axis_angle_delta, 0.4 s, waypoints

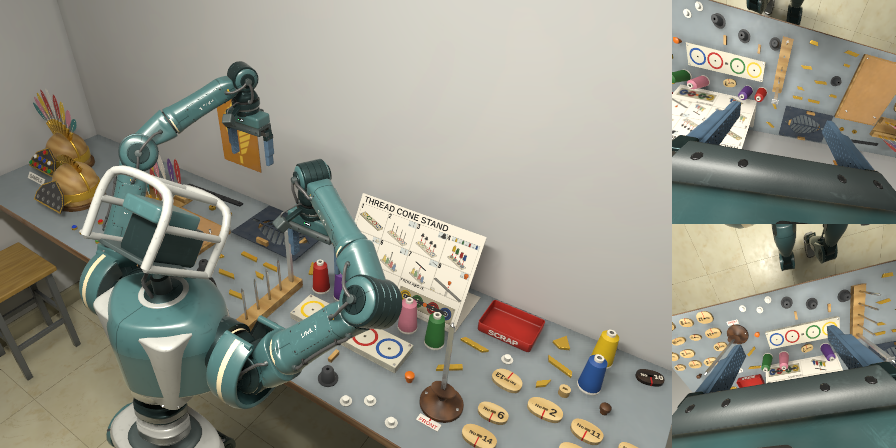R 294 -195 442, 0 0 -100, 0 100 0, 110. L 460 140 526, 0 0 -100, 0 100 0, 110. Base. Camera -440 -798 1204, 65 49 -58, 59 -81 -2

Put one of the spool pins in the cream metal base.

right position: 0.8 4.7 -3.8; rotation: 0.00 0.00 1.00 5.1; gripper: 7.0
